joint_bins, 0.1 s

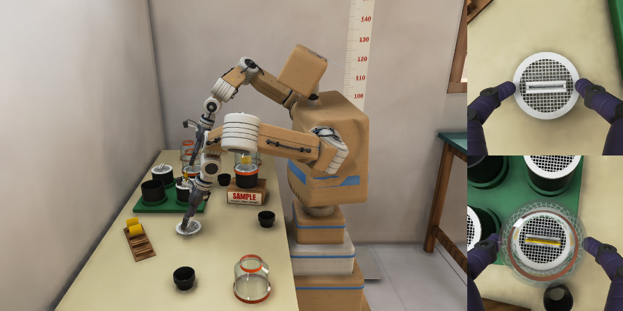R joints 132 3 -116 90 -64 13 -96, 505 -90 906, 41 2 -91, 4 -100 0, 85, tips 0 -53 146, 0 48 147. L joints 122 29 -125 112 -54 -8 -111, 481 218 801, 40 -7 -91, -18 -98 0, 65, tips 0 41 146, 0 -40 146. Torso joints 346. Base. Camera 251 1204 1431, 6 -93 -37, -100 -5 -4

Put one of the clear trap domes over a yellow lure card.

128 128 128 128 128 128 128 181 128 126 128 128 130 128 126 127 127 127 129 126 128 118 128 123 128 128 133 128 128 128 128 128
